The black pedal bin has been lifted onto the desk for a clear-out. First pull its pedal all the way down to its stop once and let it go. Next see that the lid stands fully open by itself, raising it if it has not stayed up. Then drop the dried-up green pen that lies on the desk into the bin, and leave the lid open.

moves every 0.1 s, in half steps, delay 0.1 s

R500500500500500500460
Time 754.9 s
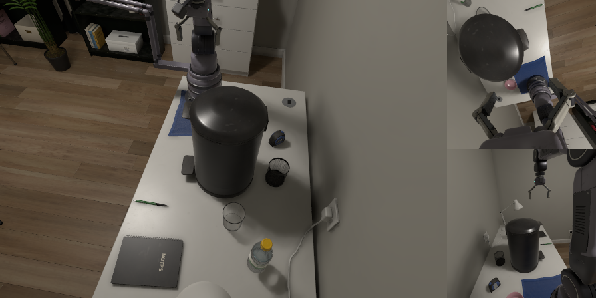C552 R486597418500600500401500516092

R489512494500500497460
R470530484500498494460
R450552473499498490460
R439566465499498487460
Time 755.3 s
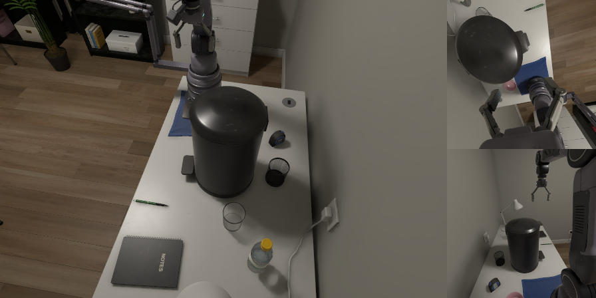C552 R482601416502600500401502515075

R433578462499496484460
R435584463499496484460
R441590466497496486460
R449596469497496486460
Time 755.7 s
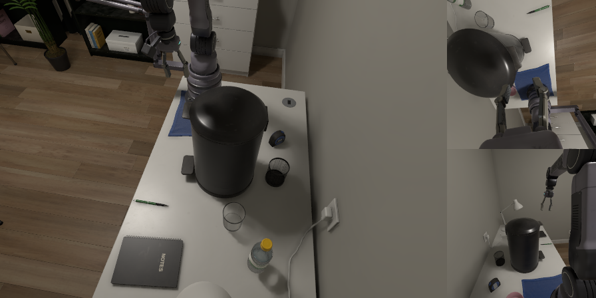C552 R469618408513599499402513512039

R459602473499498484466
R469606477499498484500
R480608483497496486500
R490610487497496486500
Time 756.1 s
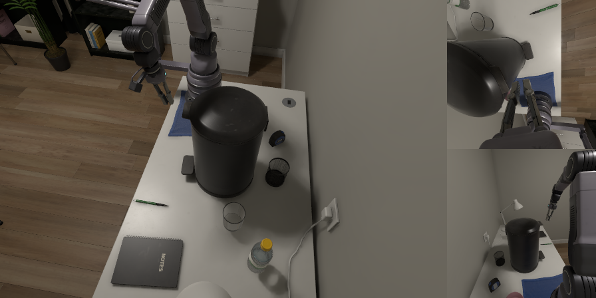C552 R461640402525597499404525510003

R499610493499498484500
R507612496499498484500
R511612497499496484500
R514612500497496486500
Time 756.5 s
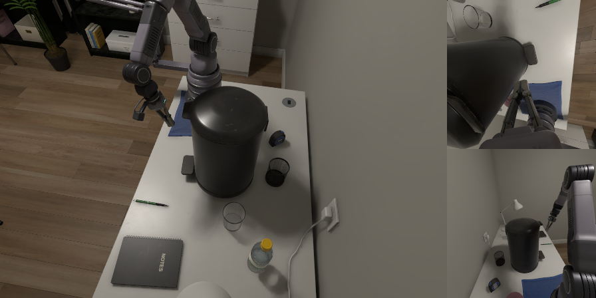C552 R462663401536593498407536507000

R516612501497496486500
R516612501499496484500
R516612501500498486500
R517612500499498487500
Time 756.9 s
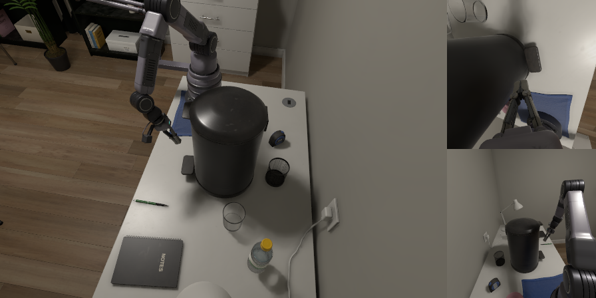C552 R465687401546589499411546504000

R517606500
R517598500
R514580500
R511556500
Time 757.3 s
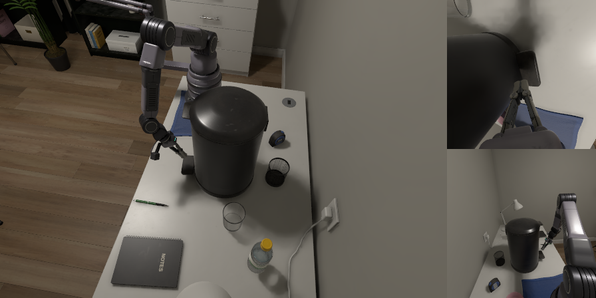C552 R468708401550587498413550503000

R507532499
R503516500
R500506500
R500502500
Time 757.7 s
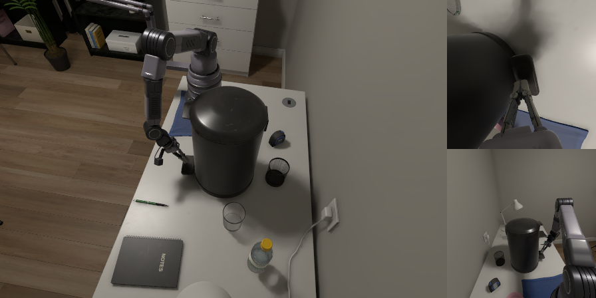C552 R470715400550587498413550503000

hold
hold
R503508497
R506518494
R506524497
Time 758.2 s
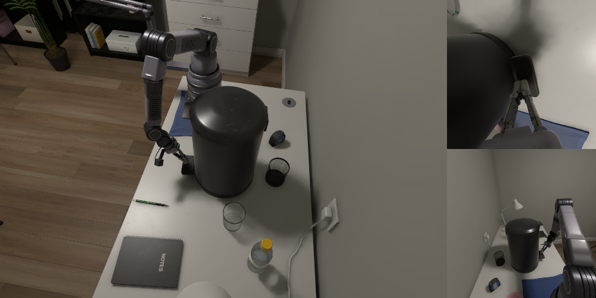C552 R470716400550587498413550503000

R503526497
R501528499
R501536499500500500500
R503540500
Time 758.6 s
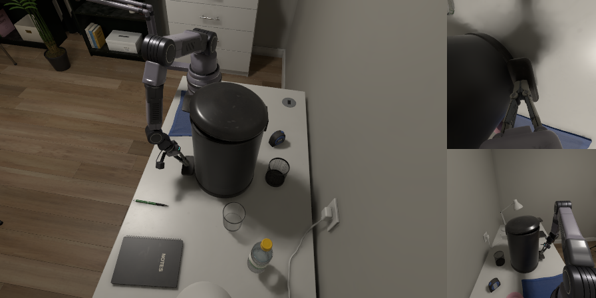C552 R470720400550587498413550503000

R503540500
R503536500
R501530499
R501522499
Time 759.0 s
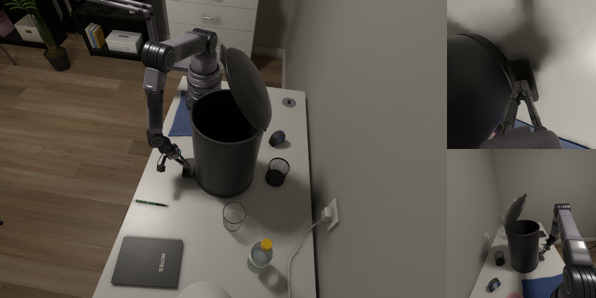C552 R470725400550586498414550503000

R501516499
hold
hold
R499484499500500497500
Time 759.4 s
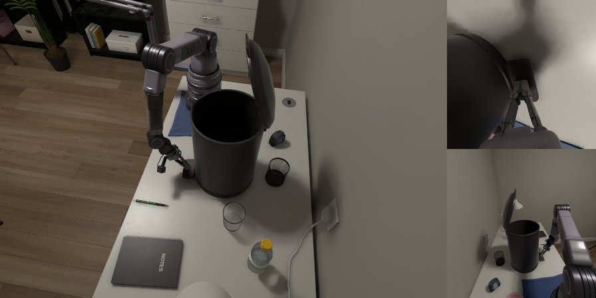C552 R471726400550586498414550503000

R496456499499500493500
R494426500499500482500
R494408500499500470500
R493400499497500463500
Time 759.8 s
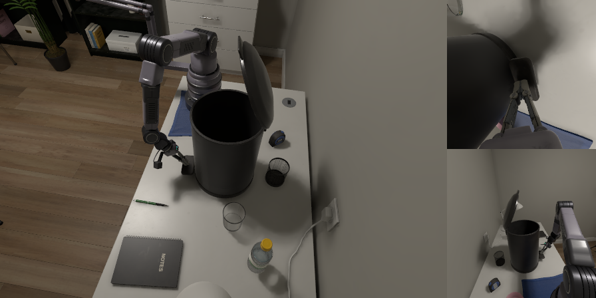C552 R470715400558581498419558503000

R493396499499500462500
R494398500499500462500
R494396500499500462500
R493396499499500462500
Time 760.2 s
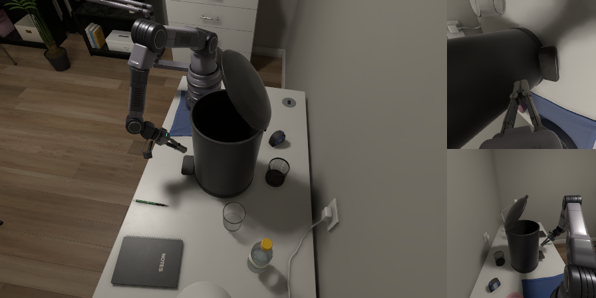C552 R468693400578563497437578502000

R493398499499500462500
R494398500497500460500
R494400500499500462500
R496404499499500467500
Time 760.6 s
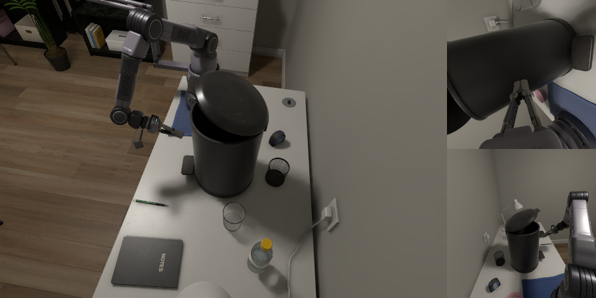C552 R467672400592540497460592501000

R499414499499500476500
R501432499500500486500
R503454500
R503476500
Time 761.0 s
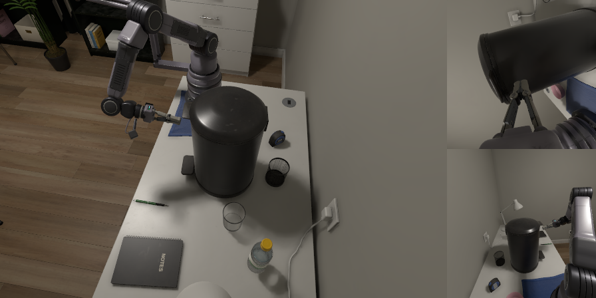C552 R467655400597526497474597501000

R503490500
hold
hold
hold
R513496499
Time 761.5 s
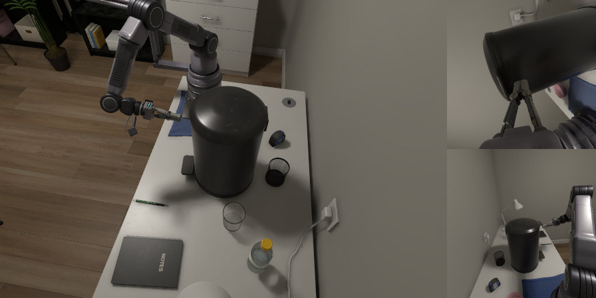C552 R467653400597526497474597501000

R524490499
R528486500
R524482501
R516476501
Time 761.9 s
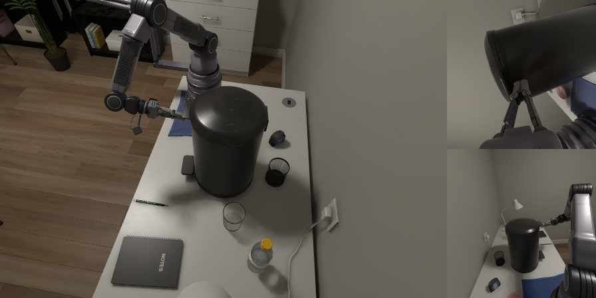C552 R472651400597526497474597501000

R506468500
R501460499
R501450499
R507434499
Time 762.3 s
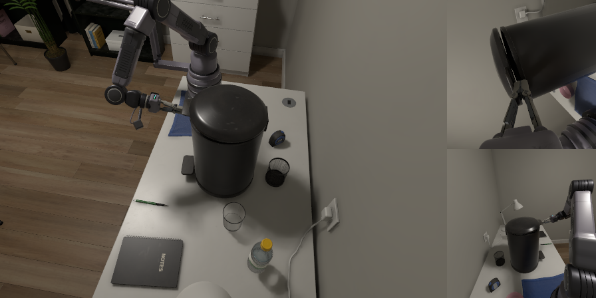C552 R473644400597526497474597501000

R513418499
R524406499
R533400499
R542398497
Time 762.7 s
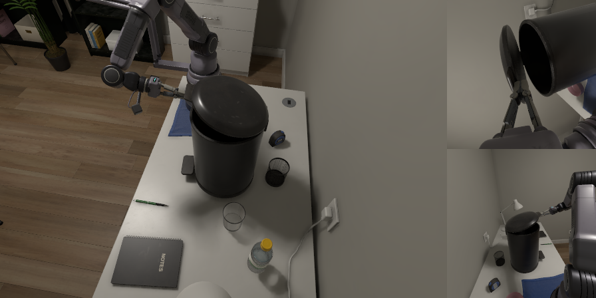C552 R477626400596526497474597501000

R549402499
R559408497
R565414497
R574420497
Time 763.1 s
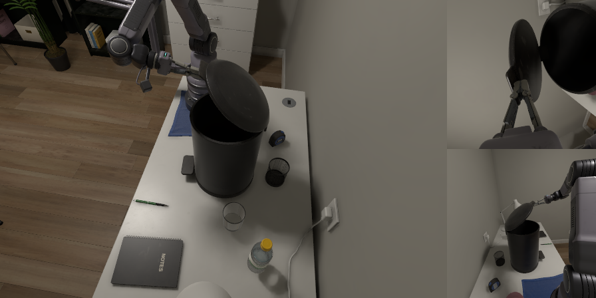C552 R488607399596526497474596501000

R581426496
R586436496
R592444496
R598452496
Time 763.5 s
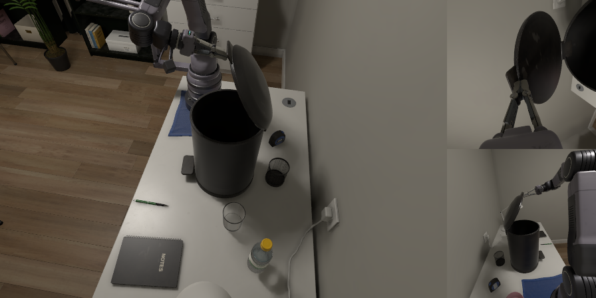C552 R505592399596526497474596501000

R600460496
R602470497
R596480497
R582488497
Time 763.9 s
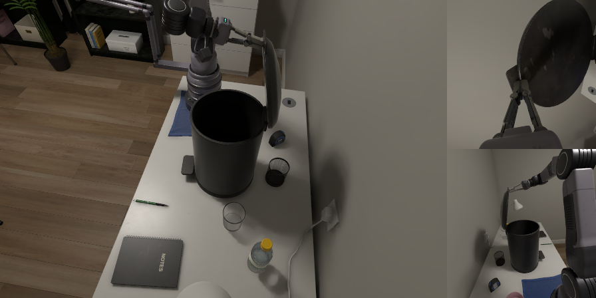C552 R526584398596526497474596501000

R565494497
R547498499
R534500500
R523502500
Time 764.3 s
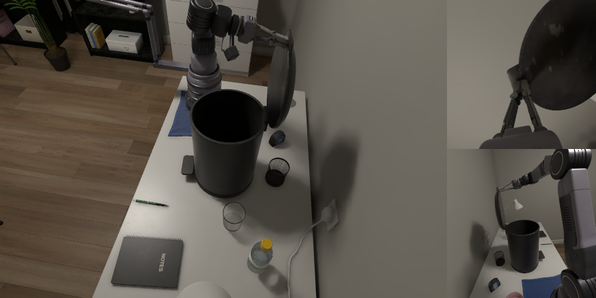C552 R539583398596526497474597501000

R516502499
hold
R504500499
hold
hold
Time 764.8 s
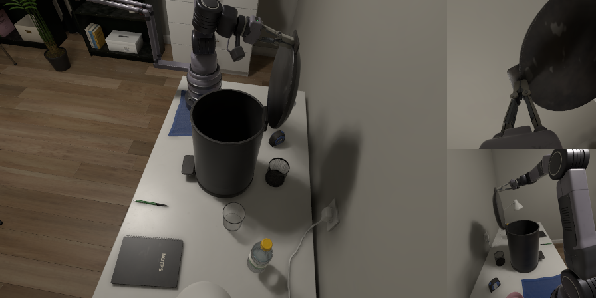C552 R541583398596526497474597501000

hold
R475506500506504503500
R446512500511512506500
R418520497516518510500
R404526494520522514540
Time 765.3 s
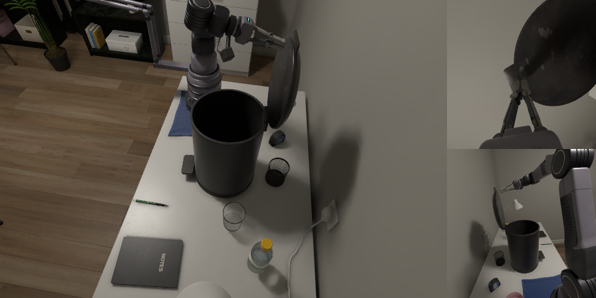C552 R534585398595529493472596507000

R400536487523524514500
R402542482523524514500
R404550475523524514500
R409554469523524514500
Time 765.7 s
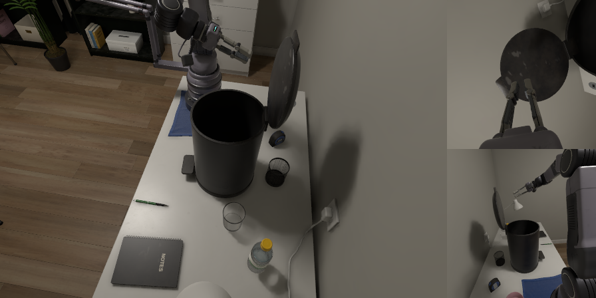C552 R514592395590541482465589528015

R415560463523524514500
R418562460521524516500
R418564460521524516500
R418564460523524514500
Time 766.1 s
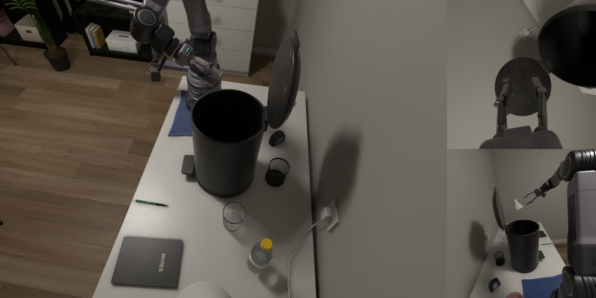C552 R496605387581553475462579548040

R419568462523524514500
R424570463521524516500
R428574465521524516500
R429578466523524514500
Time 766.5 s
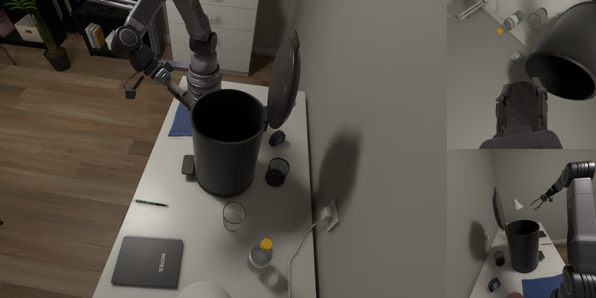C552 R479619379570566471465566566040

R435582469523524514500
R438586472523524514500
R442590473523524514500
R446594475521524516500
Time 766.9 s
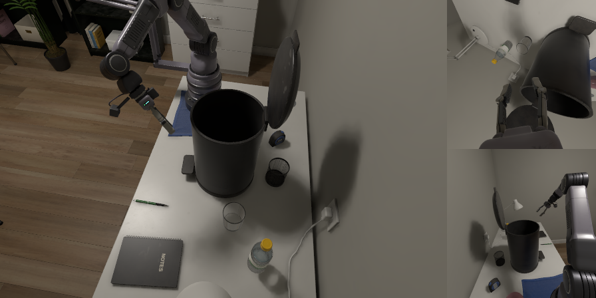C552 R465637372558577472472551581040

R452596477521524516500
R456598482523524514500
R459598484523524514500
R462602484523524514500
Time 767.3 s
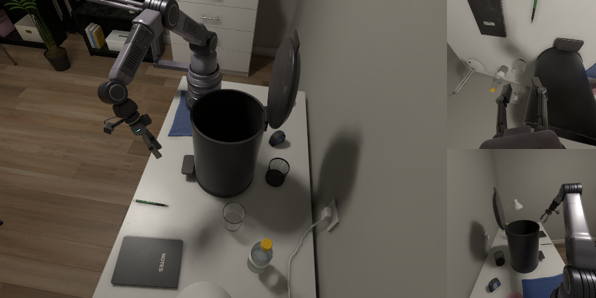C552 R455657367544586476482534592040

R466604486521524516500
R467604487521524516500
R470604487523524514500
R470604487523524514500
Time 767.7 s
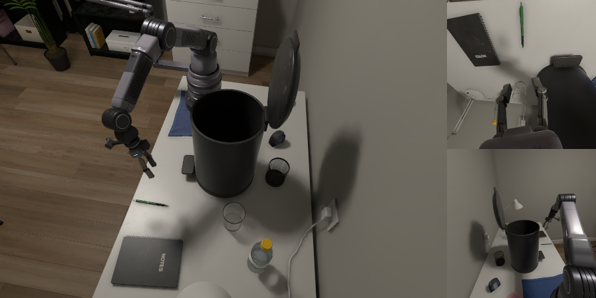C552 R448679364531594484496518598040

R473606487521524516500
R475608489521524516500
R480606489516518510500
R484608490510510507500
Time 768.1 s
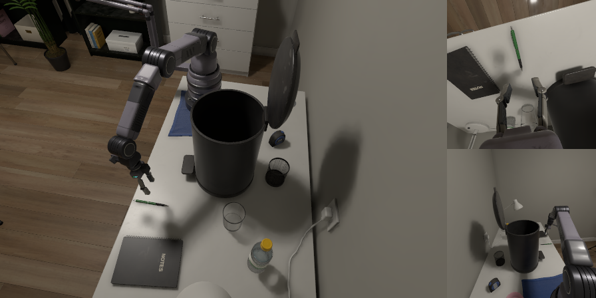C552 R442701361519598495512502599040

R492598492
R497588494
R501568496
R504546499
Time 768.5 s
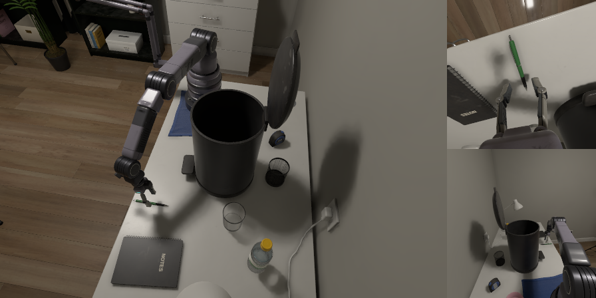C552 R441721360517598498515500599040

R504524499
R503510500
R500502500500502500500
R500500500
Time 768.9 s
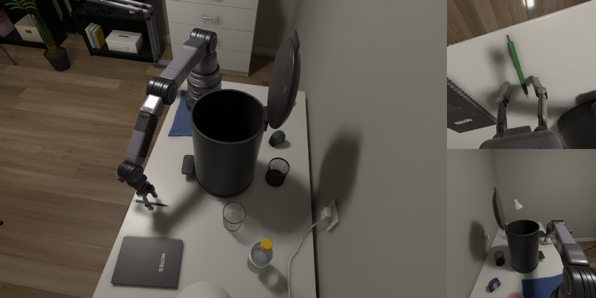C552 R441725360517598497515500599040

hold
hold
R500506500
R499514501500502500500
R500516503
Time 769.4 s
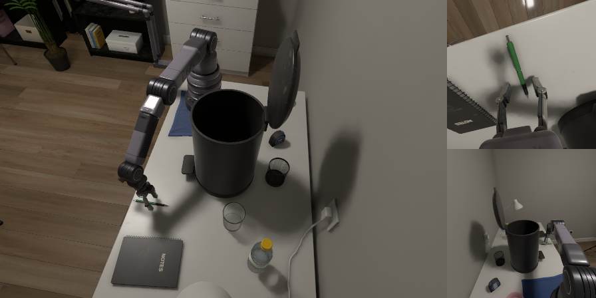C552 R441726360517598497516500599040

R501514501
hold
hold
hold
